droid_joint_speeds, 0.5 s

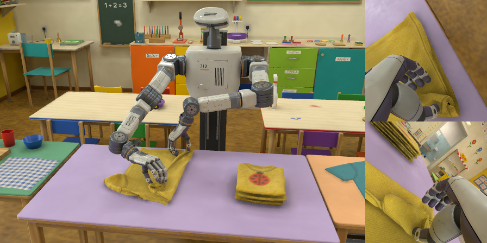R joints 73 11 -41 3 114 -70 -109, 765 -172 35, 32 39 -86, 22 86 47, 46, tips 15 16 125, 21 77 125, 4 77 125, -12 77 122, -28 79 109. L joints 82 5 -96 83 85 -64 -6, 476 -114 31, -3 30 -95, -10 95 31, 41, tips 15 -19 124, 21 -74 125, 4 -74 125, -13 -75 121, -28 -77 110. Torso joints 578. Camera 1933 89 752, -92 -13 -37, -13 99 -1

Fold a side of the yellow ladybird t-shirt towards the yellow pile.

[-0.14, 0.20, -0.28, 0.57, 0.08, 0.16, 0.34, 0.28, 0.000, -0.024, 0.000, 0.000, 0.026, 0.000, -0.001, 0.023, 0.001, 0.000, 0.025, 0.000, 0.003, 0.019, 0.000, -0.02, 0.10, 0.04, 0.11, -0.02, 0.10, 0.00, 0.28, 0.001, 0.028, 0.001, 0.000, -0.030, 0.000, 0.000, -0.030, 0.000, 0.001, -0.029, 0.000, 0.002, -0.026, -0.002, 0.001]
